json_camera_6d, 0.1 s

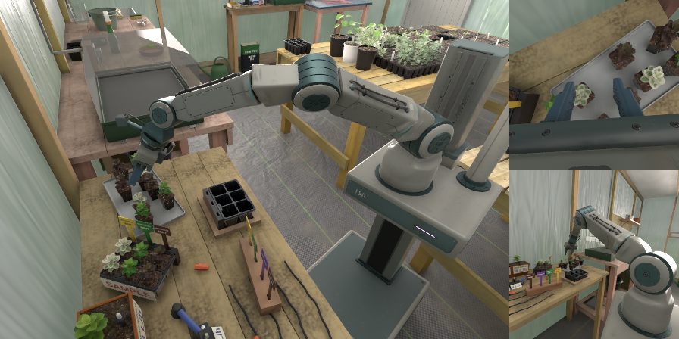R -333 13 828, -55 68 48, -9 -62 78, 49. Camera 682, 1 -78 -63
{"arm": {"position": [-0.333, 0.013, 0.828], "rotation": [-0.827, -0.386, -0.408, -0.093, -0.621, 0.778], "gripper": 0.049}}

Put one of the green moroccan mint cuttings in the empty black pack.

{"arm": {"position": [-0.327, 0.019, 0.822], "rotation": [-0.824, -0.404, -0.398, -0.067, -0.629, 0.775], "gripper": 0.045}}
